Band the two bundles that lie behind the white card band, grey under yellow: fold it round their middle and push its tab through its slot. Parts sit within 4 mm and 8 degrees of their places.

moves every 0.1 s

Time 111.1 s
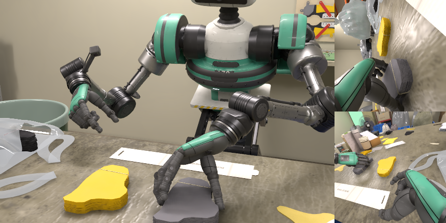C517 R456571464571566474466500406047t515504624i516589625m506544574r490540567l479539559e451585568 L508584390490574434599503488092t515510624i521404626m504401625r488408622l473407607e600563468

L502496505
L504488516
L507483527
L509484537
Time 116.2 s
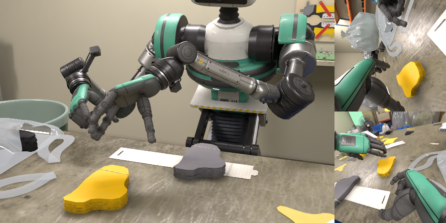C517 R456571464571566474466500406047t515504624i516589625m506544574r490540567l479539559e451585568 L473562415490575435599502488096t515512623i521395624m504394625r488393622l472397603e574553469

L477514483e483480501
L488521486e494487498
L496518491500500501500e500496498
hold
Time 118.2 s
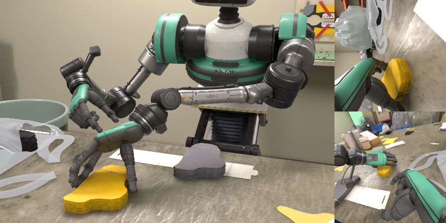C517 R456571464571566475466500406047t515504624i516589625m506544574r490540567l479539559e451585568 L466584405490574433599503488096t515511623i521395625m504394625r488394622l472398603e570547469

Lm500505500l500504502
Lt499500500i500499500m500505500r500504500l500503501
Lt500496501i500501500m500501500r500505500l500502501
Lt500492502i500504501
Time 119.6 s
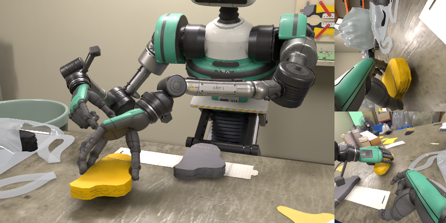C517 R456571464571565475466500406047t515504624i516589625m506544574r490540567l479539559e451585568 L469577407489574433599503488089t515503625i521400626m504398626r488404622l472403606e576546466

L531485518
L537490522
L542495525
L545497526e550505497
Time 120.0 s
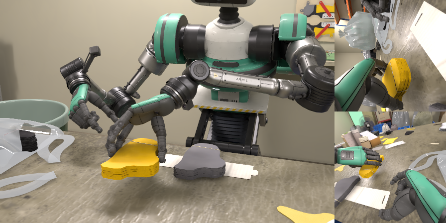C517 R456571464571565475466500406047t515504624i516589625m506544574r490540567l479539559e451585568 L484571417489573433599504488088t515503625i521400626m504398626r488404622l472403606e594548462

L546499527e550503500
L546499527
L544500526
L542501525
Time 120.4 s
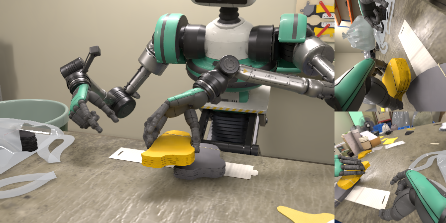C517 R456571464571565475466500406047t515504624i516589625m506544574r490540567l479539559e451585568 L503571428489573433599504488088t515502625i521401626m504398626r488404622l472403606e614550463

L537503522500500500500
L532505519
L525509515
L519510511
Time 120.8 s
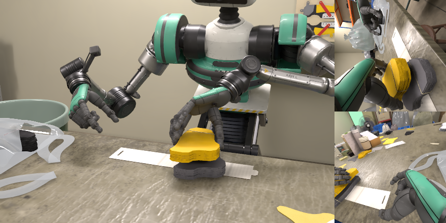C517 R456571464571565474466500406047t515504624i516589625m506544574r490540567l479539559e451585568 L516573436488573433599504487088t516502625i521401626m504399626r488404622l472403606e628551468

L510507506
hold
L500500501
hold
Lt500497500
L501501500m500502500
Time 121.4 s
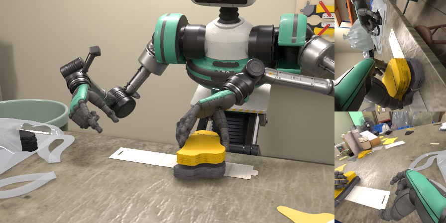C517 R456571464571566475466500406047t515504624i516589625m506544574r490540567l479539559e451585568 L519575437489573433599503488087t516502625i521401626m504399626r488404622l472403606e631551469

L501503499i500502500
L501504499i500503500m500503500r500501500l500501500
L500504500t500496500
L500505501l500501501
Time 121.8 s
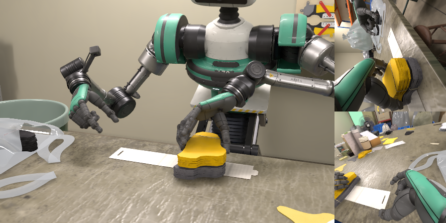C517 R456571464571566475466500406047t515504624i516589625m506544574r490540567l479539559e451585568 L519577437489573433599503487086t516502625i521402626m504399626r488404622l472404606e631552469

L500505501t499495500m500503500r500501500
Lt499494501i500502501m500504500r500502500l500501501
hold
hold
Lt501494500i500503500l500501500
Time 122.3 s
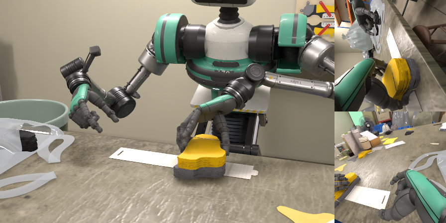C517 R456571464571566474466500406047t515504624i516589625m506544574r490540567l479539559e451585568 L519578437489573433599503487086t515502625i521402626m504400625r488406622l472405607e631552470

Lt501496500m500503500
Lt500499500i500501500m500501500
L499500500t500501500i500499500m500499500r500499500l500498500
L498500500t500502500i500498500m500498500r500498500l500498499
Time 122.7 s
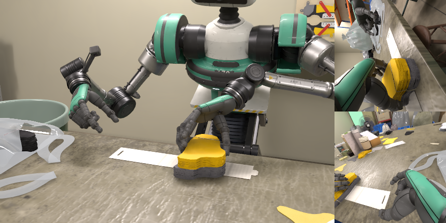C517 R456571464571566474466500406047t515504624i516589625m506544574r490540567l479539559e451585568 L519578437489573433599503487087t515503624i521402626m504399625r488406622l472405607e631552470

Li500497500m500497500r500497500l500497499
L499499500t500502501i500497500m500497500r500497500
L500498500t500507499i500496499m500496500r500493500l500495498
L501497500t501507499i500497499r500492500l500493496
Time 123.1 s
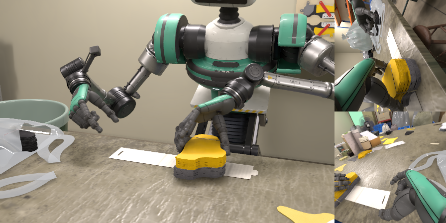C517 R456571464571566475466500406047t515504624i516589625m506544574r490540567l479539559e451585568 L519578437489573433599503487096t514508624i521397625m504395625r488400622l472400605e630552469

L501496500t501506499i500497499r500493500l500494497
L501492500r500495500
L501487500
L501482500
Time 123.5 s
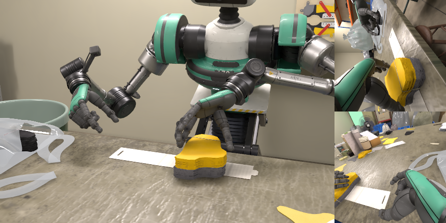C517 R456571464571566475466500406047t515504624i516589625m506544574r490540567l479539559e451585568 L519575437489573433599503488096t515512623i521395624m504394625r488393622l472396602e631551469

L500478500
L500476500e498487495
L500478500
L501486500
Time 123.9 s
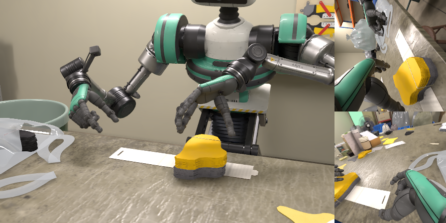C517 R456571464571566474466500406047t515504624i516589625m506544574r490540567l479539559e451585568 L519565437489573433599504488096t516512623i521395624m504394625r488393622l472395602e630547467

hold
hold
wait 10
Li499499500m500510500r500504500
Li497499499m500534493r500525499l501512505
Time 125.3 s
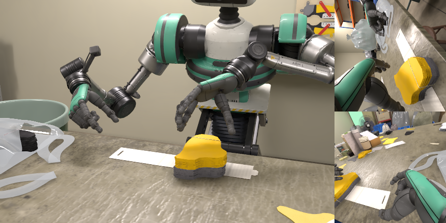C517 R456571464571566475466500406047t515504624i516589625m506544574r490540567l479539559e451585568 L519564437489573433599504488096t516512623i521394624m504397625r488394622l472395602e630546467

Li495500499m501554471r501558480l504543504
Li495499499m502548457r502559455l507562480
Li498497499m499524462r502536449l506549455
Lm500509480r501509466l502520459
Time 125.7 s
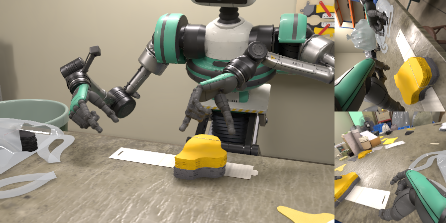C517 R456571464571566475466500406047t515504624i516589625m506544574r490540567l479539559e451585568 L519564437489573433599504488071t516513623i517398625m505454585r489460580l479460584e630546467

Li499497498l500501478
Li499499499m501501495l500499493
Li499499500r500500498l501500496
Lt499493502i499505502
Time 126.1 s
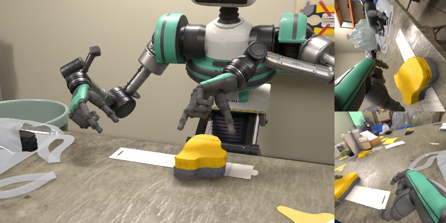C517 R456571464571566475466500406047t515504624i516589625m506544574r490540567l479539559e451585568 L519564437489573433599504488072t516512623i515394623m506456575r490460567l478461561e630546467

R501500500 L504499498505496502500t500487502i500514502
R502502499500500501500 L509499496510492505500t500484501i500517501
R503503498501500502500 L513498494513490507500t500488500
R503503498 L513499493513490508500t500490500i500509500
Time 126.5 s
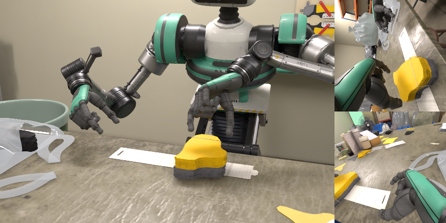C517 R457572463570567475466500406047t515504624i516589625m506544574r490540567l479539559e451585568 L522564436490580441599511497047t515496625i515412625m506456575r490460566l479461560e632547468

R503503498501500501500 L513498493513489508500t500489500i500512500
R503504498500500501500 L513499493514489508500t500487500i500513500
R503503498500500502500 L513499493514490508500t500489500i500512500
R503503498501500502500 L513499493513490508500t500491500i500506500
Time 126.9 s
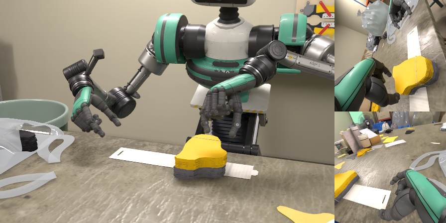C517 R458574463569568475467500406047t515504624i516589625m506544574r490540567l479539559e451585567 L528564433487589456597521515027t515483625i515426625m506456575r490460566l479461560e637547471

R503502497 L513499494513489507500t500492500i500505500
R503503498501500501500 L513499493513489507500t500499499i500504499
R503503498500500502500 L513499493514490508500t501487497i502517496m500500498r500500498l500500498
R503503498500500502500 L514500493514490508500t500498500i500502500m500500499r501500500l501500500
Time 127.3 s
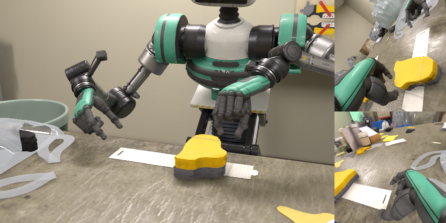C517 R459575462567570476467500406047t515504624i516589625m506544574r490540567l479539559e451585567 L533564431483594472590527534015t515475624i516434624m506456574r490460565l479461559e642547474

R503503498 L514499494513489507500t501487497i501509498m500500499r500500499l500500499
R503503498501500501500 L513501494513489507500t499504501i498493502m500500501r500500501l500500501
R503504498501500502500 L512502494513489508500i499495501
R502503498 L512504494514490508500
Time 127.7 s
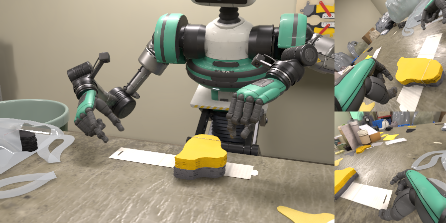C517 R460576461566571477467500406047t515504624i516589625m506544574r490540567l479539559e451585566 L537564429476596485581528551009t516470623i516436625m506456574r490460565l478461559e646547477

R503503498500500502500 L510506495513490508500
R503503498 L509508496513489507500
R503503498501500501500 L508510496513489507500e508497506
R503503498501500501500 L508511496514489508500e508498507
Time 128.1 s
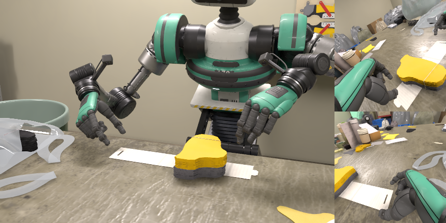C517 R461578460565573477467500406047t515504624i516589625m506544574r490540567l479539559e451585566 L542568428465594500568525569015t515475624i515432625m506456574r490460566l478461560e650547480

R503504498501500502500 L507512497514490508500
R503503498 L508513497513490508500
R503503498500500502500 L508513497513489508500
R503503498 L508513497513489508500
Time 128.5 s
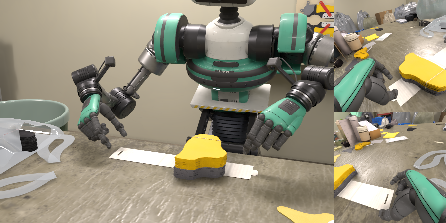C517 R462580459563575478467500406047t515504624i516589625m506544574r490540567l479539559e452585566 L544573427453588512553517583015t515475624i515432625m506456574r490460566l478461560e653547483

R503503498501500502500 L507513497513489507500
R503503498 L507513498513490507500
R502503497 L507513498513490508500
R503503498500501501500 L508513497513489508500
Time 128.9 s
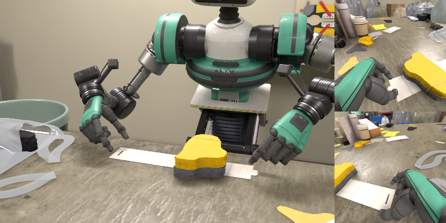C517 R463581458562576479467501406047t515504624i516589625m506544574r490540567l479539559e452585565 L547578426441579520539506592015t515475624i515432625m506456574r490460566l478461560e655548486

L505508498509492505500
R501500500500500501500 L502503500504497502500
hold
hold
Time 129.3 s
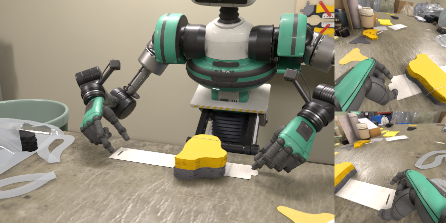C517 R464582457560577479466500406047t515504624i516589625m506544574r490540567l479539559e452585565 L548580425436574522532500595015t515475624i515432625m506456574r490460566l478461560e656548487

R500505500 L501504500
R500510500 L501508499
R500511500 L501510499499500499500
R500509500 L501508500
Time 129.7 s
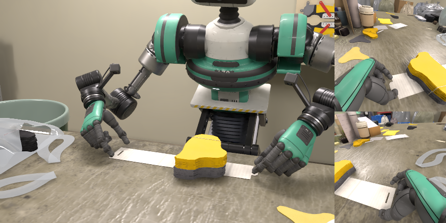C517 R464585457560577479466500406047t515504624i516589625m506544574r490540567l479539559e453586566 L548583425437574522532500595015t515475624i515432625m506456574r490460566l478461560e656549487

R500507500 L500506501
R500505500 L500505500
Rt499500500
Rt498500500
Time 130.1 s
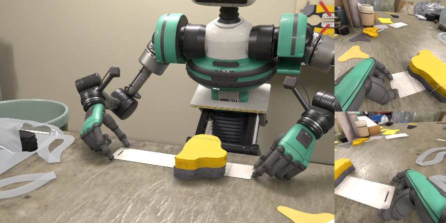C517 R464586457561577479466500406047t517504624i515590625m506544574r490540567l479539559e453586566 L549585425437575521532500595016t516475624i515432625m506456574r490460566l478461560e656549488

Rt497500500i499500500
hold
Rt497503500i499496500 Lt499497500i499501500
Rt498505500i500494500 Lt499495500i499503500
R501501500
Rt498505500i500494500 Lt499495500i500504500
Rt498505500i500494500 L500501501t499496500i500505500
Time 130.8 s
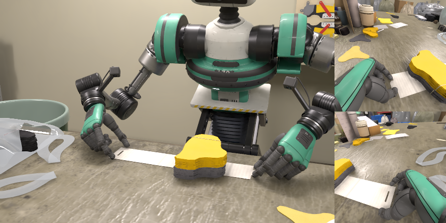C517 R464586457561577479466500406042t517507624i515584625m506544574r490540567l479539559e453586566 L548585425437575521532501595010t516470624i515434625m506456574r490460566l478461560e656549488

Ri499494500 Lt499496500
Rt498504500i499495500 Lt499496500i500505500
Rt498504500i499495500 Lt499496500i500505500
R500501500t498504500i500495500 Lt499495500i501505500
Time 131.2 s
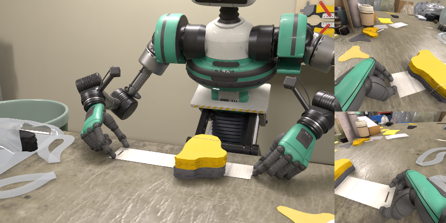C517 R464586457561577478466500406036t517510624i515579625m506544574r490540567l479539559e453586566 L549585425437575521532501595003t516466625i515440626m506456574r490460566l478461560e656549488

Rt498504500i500495500 Lt499495500i501506500
Rt499504500i500495500 Lt499497499i500504499
Rt499501500i500498500 Lt500493497i501508497m500500498r500499499l501500498
Rt499506499i501494499m500500499r500501498l500500499 Lt500490496i502510496m500500497r500500497
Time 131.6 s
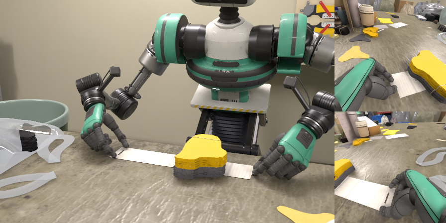C517 R464586457561577478466500406034t516511625i515577625m506543574r490540567l479539559e453586566 L549585425437575521532501595002t516466625i516441626m506456574r490460565l479461559e656549488

R500501500501500500500t499510499i501491499m500500497r500500497l500500497 Lm500500497l501500497
Rr500500497l501500497 Lm500500497r500500497
Rm500500497r500500497 Lm500500497r500500497l501500497
Rm500500497r500500497l501501498
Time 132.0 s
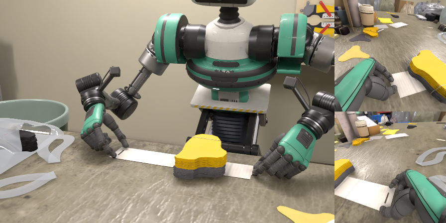C517 R464586457560577479466501406034t516511624i515577625m506543571r490540563l479539556e453586566 L549585425437575521532500595002t516466625i516441626m506456570r490460562l479461556e656549488

R501499500501500501500m500500497r500500497l500500498 L499499500500501498500m500500497r500500497l500500498
R501496500501500503500 L499497500499501496500m500500497l500500498
R502492499502499505500m501500497r500500497l500500498 L499495500498500494500
R502488499502499506500 L498493501497500493500m500500497r500499498l500499498
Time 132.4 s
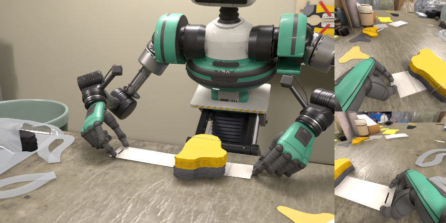C517 R464585457557579480466501406034t516511624i515577626m506544567r490540560l479540554e452585565 L549584425441578521533500595002t516466625i516441626m506456566r490460559l479461553e655549487

R503483499503500508500m500500497r500501497l500501498 L497492501496500490500
R505480499504500511500 L495491502495501486500
R507477498505500513500m500501498l500501499 L494490502494501484500m500499498r500499499l500499499
R509476497505500514500m500501498r500501499l500501499 L493489502494500483500
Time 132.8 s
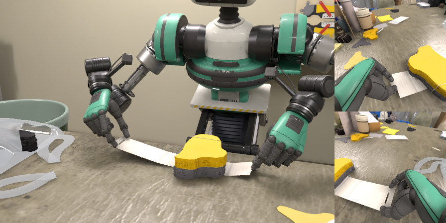C517 R465578457545588485466501406034t516511624i515577626m506544564r490541557l478541552e447580559 L547581425456588515533500594002t516466625i516441626m506456564r490459557l478460552e651549482

R510476496505500514500 L492490503494500482500
R512477496505499514500 L492490503494500482500r499499499l500499499
R513478496505499514500r499501499 L491491503493501482500
R514478496505500514500 L491491503493501482500e474495479
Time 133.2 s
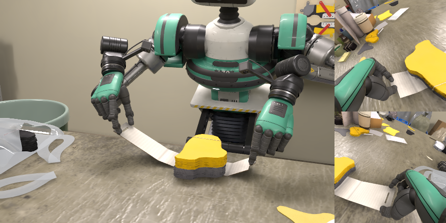C517 R469568455526596492466501406034t516512624i515577626m506545563r490542557l478541551e444573547 L545577426480598507532500595003t516466625i516441626m506455563r490458556l478458551e641550475

R514480496504500514500 L491493504494500483500
R513482496504500512500 L492494503495500485500
R512485496504499510500 L492494503496500487500
R510489496503499508500 L494496502497501490500
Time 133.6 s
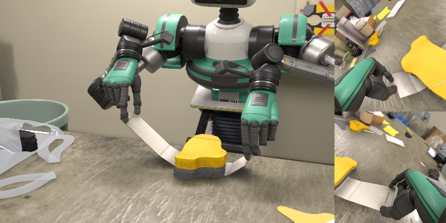C517 R474561454509600498466501406034t516512624i515577626m506545563r490542556l478541551e444566535 L543575427502600499532500595003t516466625i516441626m506455563r490458556l478458551e631548468

R506494498501500505500 L496498502498501494500
L499499501
hold
Lt500491497i501509497r500499500
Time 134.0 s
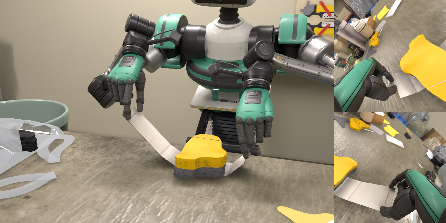C517 R475560453504600499466501406034t516512624i515577626m506545563r490542556l478541551e445564532 L542574427507600497533500594003t516466625i516441626m506455563r490458556l478458551e628547466

R501500500 Lt499493498i500507498m500500501l500500501
R503498499501500501500 Lt499496498i500504498m500500502r500501502
R505496499501500503500e498490495 L500499500t499501499i500498499m500501507r500502506l501502505
R507494498502499505500e497485493 L501498500500500501500t499505500i499494500l501502505
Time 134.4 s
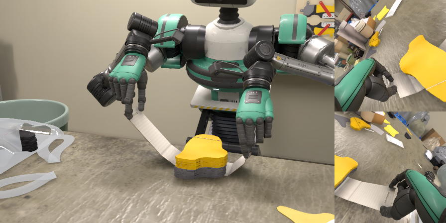C517 R476559453501600500466501406034t516512624i515577626m506545563r490542556l478541551e445563530 L542574427507600498533500594004t516467624i516440625m507456567r490459560l478460554e628547466

R508492498502499506500e498483490 L502498500501500503500t499506500i499494500
R511491497502500508500e500480485 L506499499503500508500m500500502r500500502
R514490496503500510500e502476481 L509500497504500512500t500502500m500500502r500500502l500500502
R518488494504500511500e506471477 L511500496505500515500m500500502r500500502
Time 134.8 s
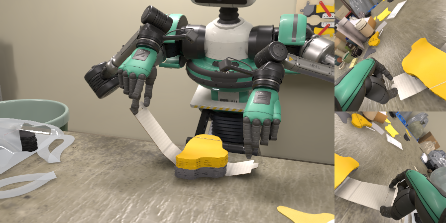C517 R480556451491600504466501406034t516512624i515577626m506545563r490542556l478541551e445554525 L543574427497600501533500594011t515472624i515435625m507456571r490459563l478460557e634548469

R521487493505500512500e510468475 L512501496506500517500m500500502r500500502
R522488493505500514500e509460477 L513501496507499518500m500500502r500500502l501500501
R522490493504499514500e508453480 L513502496507499518500
R520492494504499512500e510455483 L513504496507500519500m499500502l500500501
